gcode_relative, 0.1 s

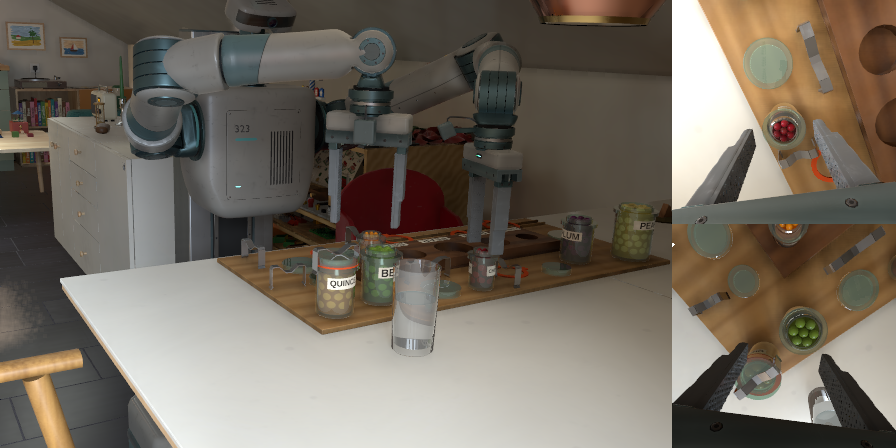R 689 -85 905, 0 -1 -100, 70 72 0, 87. L 714 152 844, 0 0 -100, -97 25 0, 71. Base. Camera 1633 -708 1171, -83 50 -24, 51 86 3

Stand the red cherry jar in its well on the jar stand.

T2 G91 G1 X0.3 Y-0.2 Z-7.0
